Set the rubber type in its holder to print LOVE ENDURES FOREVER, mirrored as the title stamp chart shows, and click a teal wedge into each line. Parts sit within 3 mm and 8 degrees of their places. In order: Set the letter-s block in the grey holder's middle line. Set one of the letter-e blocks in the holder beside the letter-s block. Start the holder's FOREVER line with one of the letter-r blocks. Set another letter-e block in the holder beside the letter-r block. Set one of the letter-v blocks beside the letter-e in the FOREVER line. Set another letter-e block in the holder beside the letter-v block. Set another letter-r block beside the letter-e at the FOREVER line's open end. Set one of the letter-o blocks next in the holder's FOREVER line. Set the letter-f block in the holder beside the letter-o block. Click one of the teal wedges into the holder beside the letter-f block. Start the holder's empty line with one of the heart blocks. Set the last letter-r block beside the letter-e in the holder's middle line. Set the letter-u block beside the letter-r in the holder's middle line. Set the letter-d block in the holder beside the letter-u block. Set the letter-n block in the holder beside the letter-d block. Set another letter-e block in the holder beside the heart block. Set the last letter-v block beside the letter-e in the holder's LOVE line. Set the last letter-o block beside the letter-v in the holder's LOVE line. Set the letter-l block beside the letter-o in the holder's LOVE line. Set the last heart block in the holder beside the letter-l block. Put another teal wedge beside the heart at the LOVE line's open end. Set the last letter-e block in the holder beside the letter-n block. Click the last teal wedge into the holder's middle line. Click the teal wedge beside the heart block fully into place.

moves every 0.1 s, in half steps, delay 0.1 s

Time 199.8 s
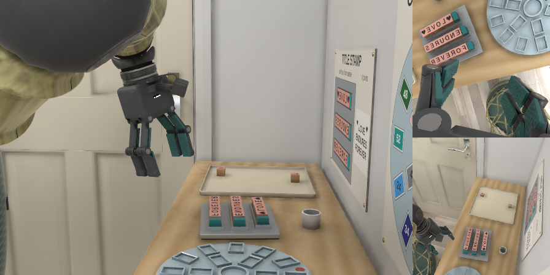C511 R479552456524597508439522424080e475493332

hold
hold
hold
hold
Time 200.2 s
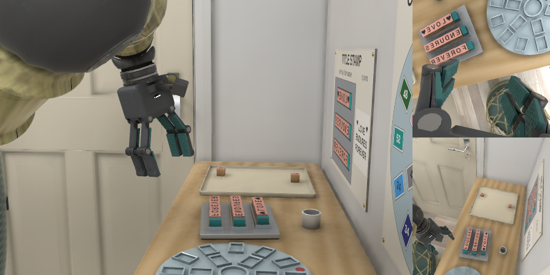C511 R479552457524597508439522424080e475493332

hold
hold
hold
hold
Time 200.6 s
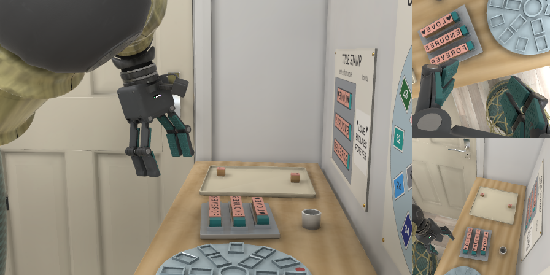C511 R479552457524597508439522424080e475493332

done
